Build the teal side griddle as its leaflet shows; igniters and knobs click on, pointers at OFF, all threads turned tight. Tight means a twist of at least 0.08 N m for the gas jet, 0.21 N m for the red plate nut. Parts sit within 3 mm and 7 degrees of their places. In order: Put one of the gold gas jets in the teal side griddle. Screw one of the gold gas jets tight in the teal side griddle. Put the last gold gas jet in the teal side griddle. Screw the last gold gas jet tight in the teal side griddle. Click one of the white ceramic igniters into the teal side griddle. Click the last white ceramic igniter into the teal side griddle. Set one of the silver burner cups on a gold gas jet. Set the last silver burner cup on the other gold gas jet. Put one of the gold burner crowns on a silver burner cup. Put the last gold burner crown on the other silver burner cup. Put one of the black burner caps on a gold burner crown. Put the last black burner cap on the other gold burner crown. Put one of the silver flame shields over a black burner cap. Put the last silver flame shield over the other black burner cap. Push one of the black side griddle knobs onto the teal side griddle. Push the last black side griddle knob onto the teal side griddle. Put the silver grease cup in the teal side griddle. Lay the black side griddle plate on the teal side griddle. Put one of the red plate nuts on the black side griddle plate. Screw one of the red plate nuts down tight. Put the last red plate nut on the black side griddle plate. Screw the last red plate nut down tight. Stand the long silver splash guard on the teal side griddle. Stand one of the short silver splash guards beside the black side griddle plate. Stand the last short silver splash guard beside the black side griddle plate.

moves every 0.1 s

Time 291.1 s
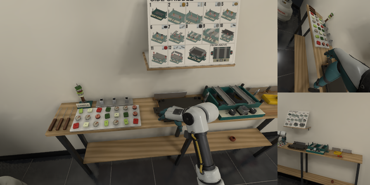C541 R538635346505598518418494557096t515488623i521606624m504607625r487607622l472604602e558632259 E495540

R497498499
E488500
E463500
E434500
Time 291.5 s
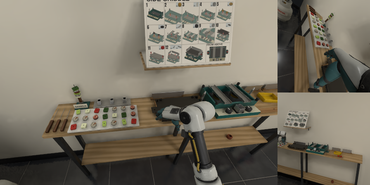C541 R532635348504598519415494553096t515488623i521606624m504607625r487607622l472604602e557632262 E492540

E417500
E422500
E448500
hold
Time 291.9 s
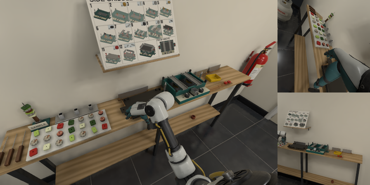C541 R493635353498598519403494524096t515488623i521606624m504607625r487607622l472604602e544632279 E474540

hold
hold
hold
hold
hold
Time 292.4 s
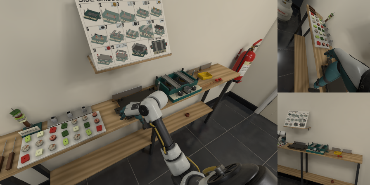C541 R489635352498598519402494521096t515488623i521606624m504607625r487607622l472604602e542632281 E472540

R501500503500505500500
R503501506500510501500
R504502509499515501500
R505502511499518502500
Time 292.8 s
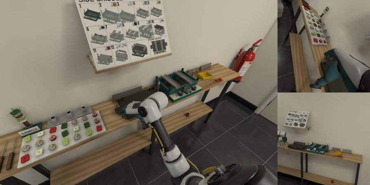C541 R491636355499598518407493535096t515488623i521606624m504607625r487607622l472604602e541632280 E472540

R505502512499519502500
R506503513499519501500
R505503513499519501500
R505502513499520501500t500502501i500497501m500497500r500498500l500499501
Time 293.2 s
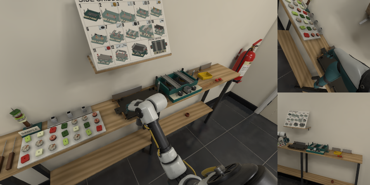C541 R494638361501599516420492559096t515488623i521606624m504606625r487606622l472604602e538633278 E472540

R505502512500520502500
R506502512500519501500
R506503512499519501500
R506502513499519501500
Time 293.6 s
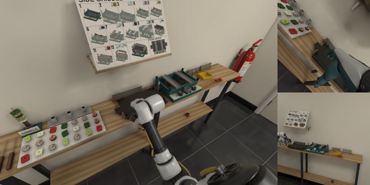C541 R496639366503599514439491578096t515490624i521603625m504604625r488605622l472602604e533633277 E472540

R506503513499519502500
R506503513499519501500
R506503512499520501500
R505502512500520501500
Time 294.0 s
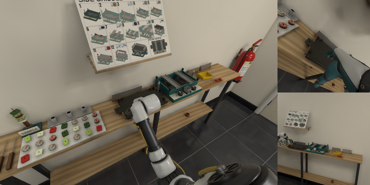C541 R499641371504599511462491592096t515490624i521603625m504604625r488605622l472602604e529633278 E472540

R505502512500519501500
R506502513499519501500
R506502513499519502500
R507502513499519502500
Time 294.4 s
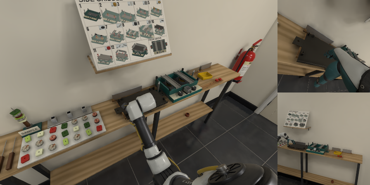C541 R502643377504600509488492599096t515490624i521603625m504604625r488605622l472602604e525632280 E472540

R506502512499519501500
R506502512499520501500
R506502512499519501500
R506502512500519501500
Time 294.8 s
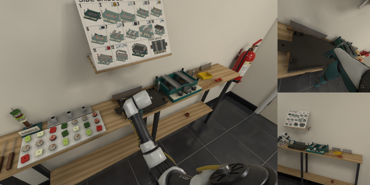C541 R505644382504600506515494599096t515490624i521603625m504604625r488605622l472602604e522630284 E472540

R506502513500519501500
R506503512499519502500
R507502512499519502500
R507502512499520501500
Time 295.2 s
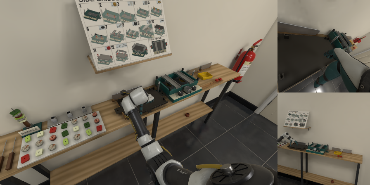C541 R507646387503600503541496591096t515490624i521603625m504604625r488605622l472602604e519626290 E472540

R506502512499520501500
R506502512499519501500
R507502512499519501500
R507502512499518502500
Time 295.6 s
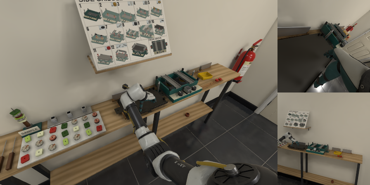C541 R510648393501600501564499577096t515490624i521603625m504604625r488605622l472602604e516622297 E472540

R505501509500516501500
R503500506500512501500
R501499503
R500498501500502500500
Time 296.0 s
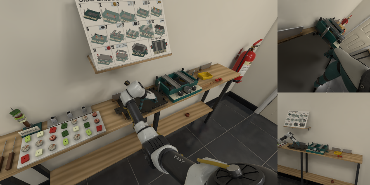C541 R511648395500600500574500567096t515490624i521603625m504604625r488605622l472602604e515618302 E472540

R500498499
hold
hold
R501508499
R503516498
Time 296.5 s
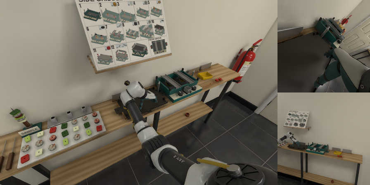C541 R512649395500600500574499567096t515490624i521603625m504604625r488605622l472602604e515618302 E472540

R505514492
R507505487
R509499482
R510499479
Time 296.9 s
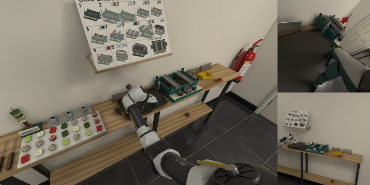C541 R514653392500600501574499567096t519491624i521603625m504604625r489605622l472602604e518621298 E472540

R511499477499501500500
R512499476t494498499r498499500
R512499477
R511499479t494498499r497499500
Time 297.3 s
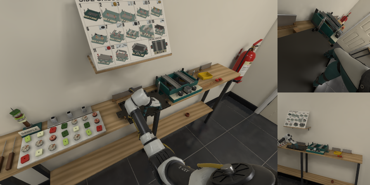C541 R518653384500600501575500567096t518491624i521603625m504604625r489606621l472602604e522626292 E472540

R505499488t494498499r497498500
R500498498t494498499
Rt495498499r497498501
hold
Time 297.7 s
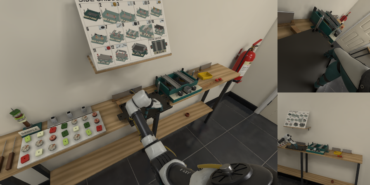C541 R519653382500600500575500566096t512489623i521603625m504604625r486604621l472602604e523627291 E472540

Rr501500500
Rt499499500
Rt500499500
R499494499501499499500t501499500r501501500
R499485498503497498500
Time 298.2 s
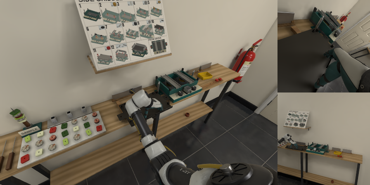C541 R519652382501600501574499567096t513488623i521603625m504604625r487604621l472602604e523627291 E472540

R499481497506495496500t502511501i500487500m500488500r500487500l500490505
R499483496509493493500t502512501r500488500
R498487496511491491500t502513501i500490500m500488500r500488500l500490504
R498488496511490491500i500489500m500488500r500488500l500490502
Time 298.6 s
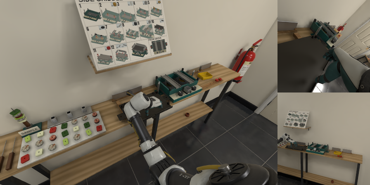C541 R519646382510599513566484573072t515502625i521589625m504590625r488590622l472590609e522629286 E472540

R498488497512490491500t500506499i500488500m500488500r500488500l500486501
R498488496512490491500t500510500i500489500m500488500r500488500l500488500
R498489496512490491500t500511500i500488500m500488500r500488500l500490500
R499488496512490491500t500510500i500488500m500488500r500488500l500496500
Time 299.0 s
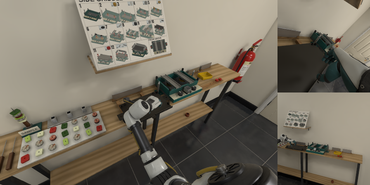C541 R519642381519593531552464577045t515513625i521573626m504574626r487574622l472575609e523632277 E472540

R499493497510492492500t500510500i500494500m500495500r500495500l500495500
R499501497507494494500t500511500i500497500m500496500r500496500l500496500
R499505498505496497500t500502500i500497500
R500504499t501507498i500494499m500495499
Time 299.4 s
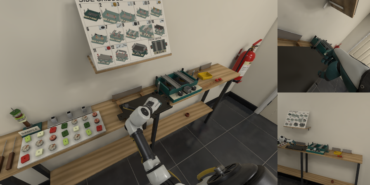C541 R519642381523588541543453577030t515522625i520567626m504568625r487568622l472570609e525634271 E472540

Rt500504499i500498499m500499499
Rt501512498i500496499m500498499
R499499499t499500500i500502500m500501500
Rt500506499i500498500m500498500
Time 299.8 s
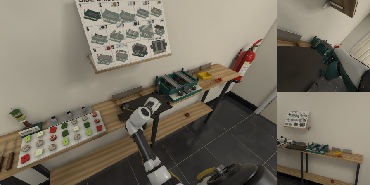C541 R519642381523588541543453577021t515529623i520564625m504566625r487568622l472570609e525634271 E472540

R501497499500500498500t499496501i501504501m500501501
R505494501502499496500
R510489503504498492500
R516484505507496488500i500501500m500501500
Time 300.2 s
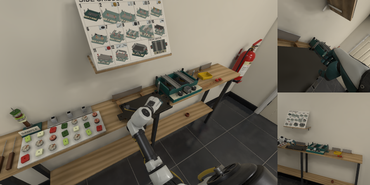C541 R522640382528585545538447576025t515527624i521567625m504567625r487568622l472570609e527635271 E472540

R520478506509494484500
R522473507511492479500
R521469507512490475500
R517465506513488470500
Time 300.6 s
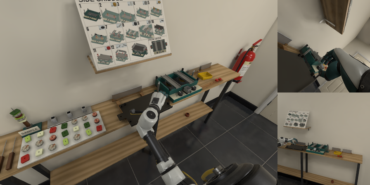C541 R531629386545566560510429570026t515526624i521567625m504567625r487568622l472570609e538635270 E472540

R511464504513486467500
R504464501512483463500
R496467498511481459500
R487474494510479455500
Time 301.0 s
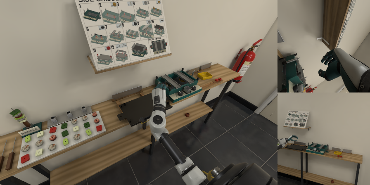C541 R532614387553527580455429554026t515526624i521567625m504567625r487568622l472570609e557632269 E472540

R479483490508478453500
R473495486506477450500
R471508482504476448500
R473521478502476446500
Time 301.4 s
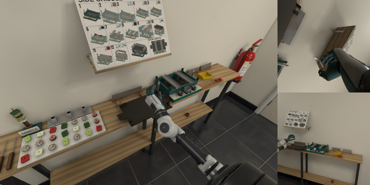C541 R521612382530489595406477527026t515526624i521567625m504567625r487568622l472570609e577623269 E472540

R479533475501477447500
R487541474500478447500
R497547474499479447500
R507549474499481448500
